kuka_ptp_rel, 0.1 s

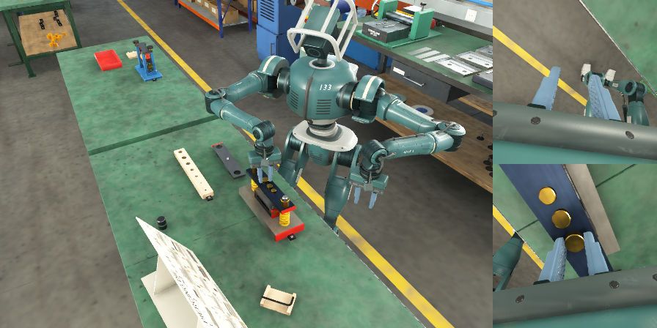R joints 90 16 -88 89 -90 91 28, 457 -9 144, 0 1 -100, 71 -70 -1, 25. L joints 83 74 -78 113 90 -95 -139, 400 350 150, 0 0 -100, 3 -100 0, 40. Torso joints 386. Base. Camera 1413 579 1067, -65 -46 -61, -55 83 -4

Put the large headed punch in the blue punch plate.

R: PTP_REL {A1 -0.28, A2 -0.03, A3 -0.20, A4 -0.03, A5 -0.27, A6 -0.28, A7 -0.01}
R: GRIP(0.0)
